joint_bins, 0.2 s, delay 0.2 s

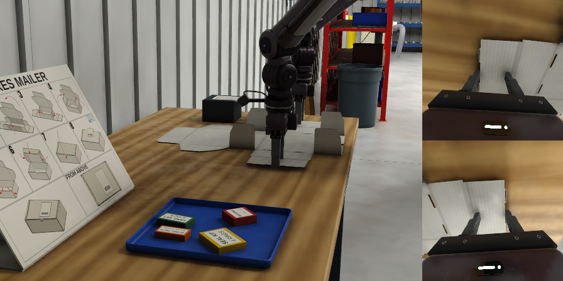R joints 71 44 -107 82 -56 -8 127, 472 -247 20, 0 5 -100, 1 -100 -5, 56. L joints 79 43 -120 85 -49 -3 133, 464 256 20, 0 -5 -100, 2 -100 5, 57. Torso joints 839. Base. Camera 258 1650 400, 25 -94 -23, -96 -26 0

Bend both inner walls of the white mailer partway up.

130 138 134 138 129 135 127 127 132 136 133 134 127 136 124 128 128 128 128 128
